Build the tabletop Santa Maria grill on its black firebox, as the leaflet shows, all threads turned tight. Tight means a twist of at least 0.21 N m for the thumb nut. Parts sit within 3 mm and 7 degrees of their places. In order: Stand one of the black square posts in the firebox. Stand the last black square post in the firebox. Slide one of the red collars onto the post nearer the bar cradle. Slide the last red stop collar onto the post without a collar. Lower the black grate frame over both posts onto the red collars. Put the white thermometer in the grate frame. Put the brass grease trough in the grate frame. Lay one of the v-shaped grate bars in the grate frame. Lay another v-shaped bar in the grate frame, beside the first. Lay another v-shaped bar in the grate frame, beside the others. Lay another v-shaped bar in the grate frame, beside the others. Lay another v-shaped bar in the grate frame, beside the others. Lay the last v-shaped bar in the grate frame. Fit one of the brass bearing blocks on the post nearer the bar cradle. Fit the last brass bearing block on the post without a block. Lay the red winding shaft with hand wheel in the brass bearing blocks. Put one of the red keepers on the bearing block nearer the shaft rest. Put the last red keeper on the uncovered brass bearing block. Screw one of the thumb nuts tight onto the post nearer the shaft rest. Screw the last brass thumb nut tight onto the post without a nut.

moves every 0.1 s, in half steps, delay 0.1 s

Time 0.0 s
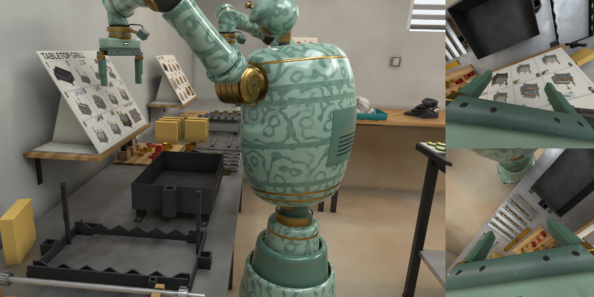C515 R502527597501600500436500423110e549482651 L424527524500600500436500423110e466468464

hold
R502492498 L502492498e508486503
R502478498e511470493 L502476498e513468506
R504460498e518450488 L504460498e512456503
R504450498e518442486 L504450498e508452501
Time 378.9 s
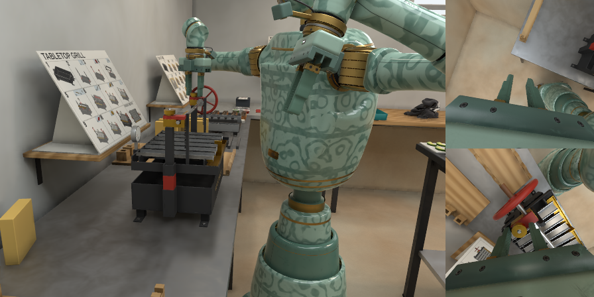C515 R474541578499600500592500460038e477510646 L529524406466593485490513599028e612505411

R500498500500394502500
R500500500500392502500
R502500500500394502500
R500498500502394502500
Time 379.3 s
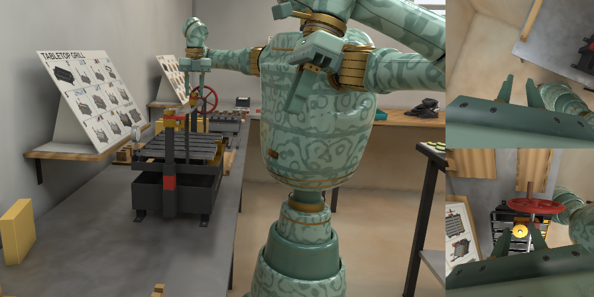C515 R474541578499600499593501537038e478508647 L529524406466593485490513599028e612505411

R500498502502394502500
R500500500500392500500
R502500500500392500500
R502500500500394502500
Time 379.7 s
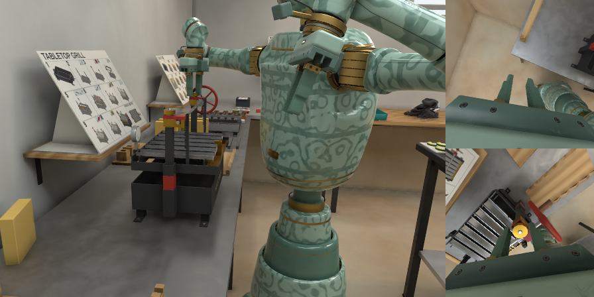C515 R474541578500600499540501592038e478506647 L529524406466593485490513599028e612505411

R500500500500394502500
R500500502500394502500
R500498502500392502500
R502498500500392502500
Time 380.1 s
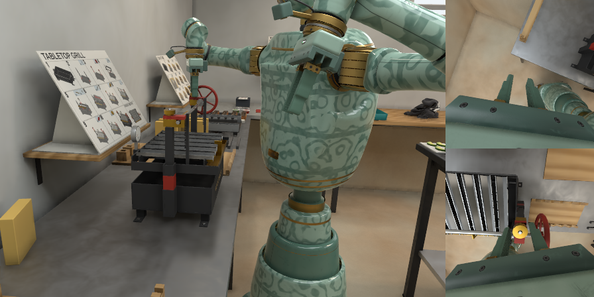C515 R474541578500600499464501593038e479505648 L529524406466593485490513599028e612505411

R500498500500392502500
R500500500500394502500
R500500502500394502500
R502500502502392500500
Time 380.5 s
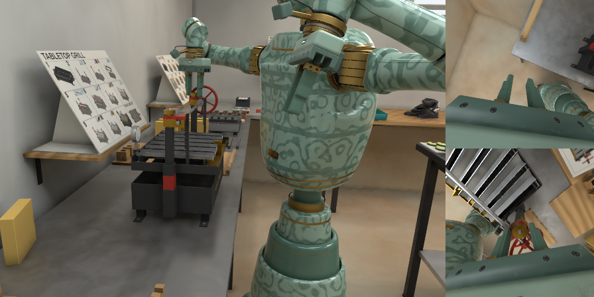C515 R474541578500600499408500540038e479503648 L529524406466593485490513599028e612505411

R500498500502392500500
R500500500500392502500
R500500500500392502500e504488506
R502500502500394500500
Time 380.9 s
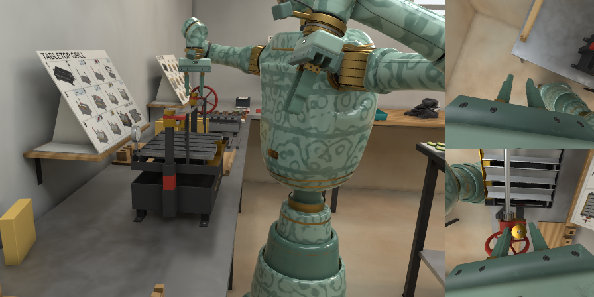C515 R474541578500600500407500463038e479502648 L528524406466593485490513599028e612505411

R500498500500400500500
R500498500500436500500
hold
hold
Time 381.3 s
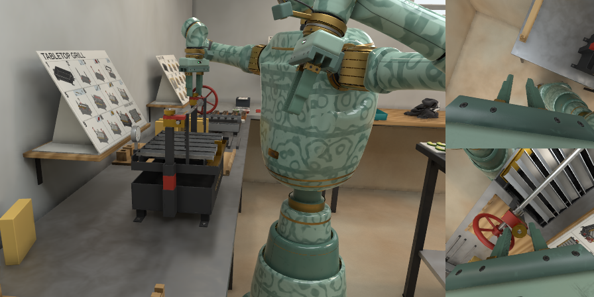C515 R474541578500600500442500419038e480501648 L529524406466593485490513599028e613504411

R502500502500500500462
hold
R500500500
hold
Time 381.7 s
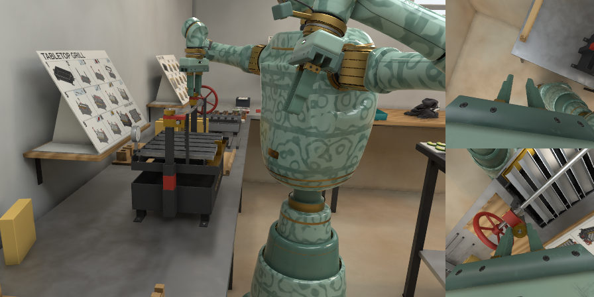C515 R474541578500600500442500418028e480501648 L529524406466593485490513599028e613504411

R500500500500508500500
R500500500500546500500
R500500500500586500500
R502500500500606500500
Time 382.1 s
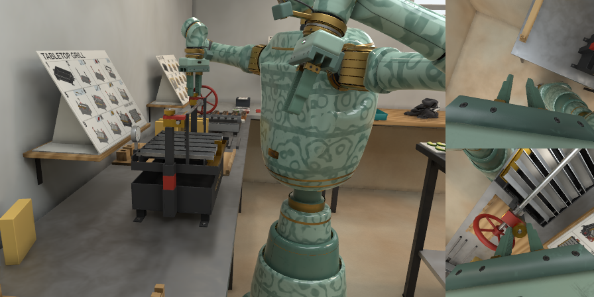C515 R474541578500600500426500433028e479501648 L529524406466593485490513599028e613504411

R502500500500610500500
R500500500500610498500
R500500500498610498500
R502500500498610498500
